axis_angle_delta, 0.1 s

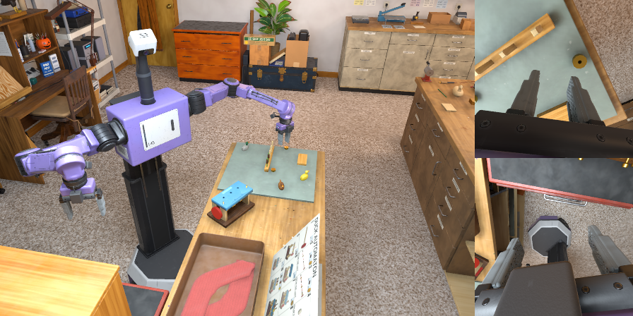R 418 -481 333, 0 0 -100, -57 -82 0, 94. L 328 650 89, 0 -1 -100, 15 99 -1, 40. Base. Camera 1393 -713 1130, -60 57 -56, 69 72 -1

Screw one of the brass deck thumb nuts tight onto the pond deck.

right position: 0.0 0.0 0.0
left position: -1.1 4.0 -2.1; rotation: 0.12 -0.02 0.99 4.0
base: 0.0 0.0 0.0
